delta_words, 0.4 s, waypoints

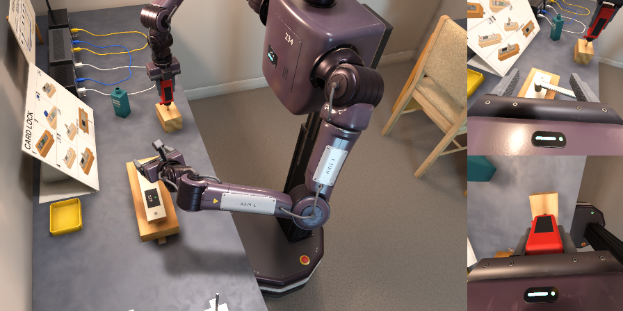R -204 894 1059, 0 100 0, 89 0 46, 42. L -201 860 707, -50 47 73, 82 0 57, 92. Base. Camera 1066, 4 77 64, 100 -5 0

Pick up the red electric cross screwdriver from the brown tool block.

R left 1 up 80 near 5 tipaway 0 close 10 L right 1 B500500500
